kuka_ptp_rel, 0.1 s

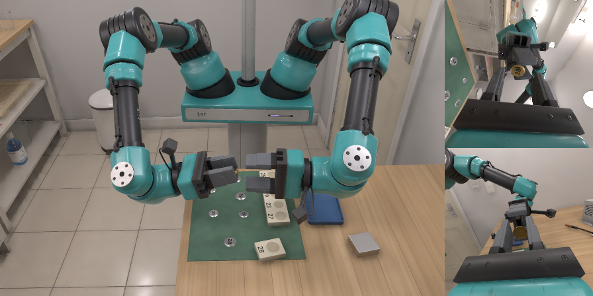R joints 0 61 66 86 87 54, 726 -12 184, 0 96 26, 100 1 -1, 27. L joints 0 57 68 73 78 -33, 724 32 173, 0 -100 0, 0 0 100, 50. Camera 1335 43 692, -80 -9 -60, -9 100 -3

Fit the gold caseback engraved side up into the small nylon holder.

R: GRIP(23.5)
L: GRIP(47.2)
